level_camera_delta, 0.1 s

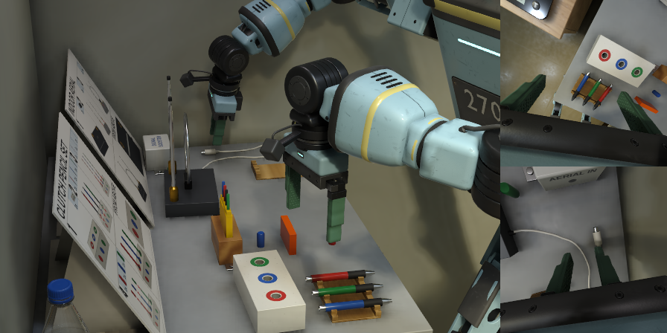R -80 727 1803, -16 97 17, -17 -20 96, 34. L 94 584 1118, 0 100 0, -45 0 89, 110. Base. Camera 795, 0 41 91, 100 0 0

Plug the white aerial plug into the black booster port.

R493515529504501484500 L500500500 B500500500
